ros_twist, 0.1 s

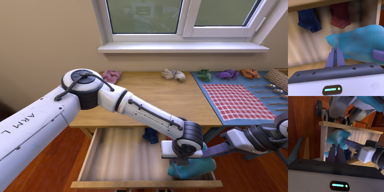R 267 -245 837, 0 47 -88, 1 88 47, 7. L 266 -131 765, 0 -3 -100, -1 -100 3, 8. Base. Head 0 45. Camera 151 0 1287, 71 0 -71, 0 -100 0

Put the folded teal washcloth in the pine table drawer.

right_twist: {linear: {x: 0.000, y: 0.001, z: -0.038}, angular: {x: 0.00, y: 0.00, z: 0.00}}
right_gripper: {position: 0.004}
left_twist: {linear: {x: -0.006, y: 0.001, z: -0.070}, angular: {x: 0.04, y: 0.00, z: -0.01}}
left_gripper: {position: 0.005}
cmd_vel: {linear: {x: 0.000, y: 0.000}, angular: {z: 0.00}}
head: {pan: 0.00, tilt: 0.00}
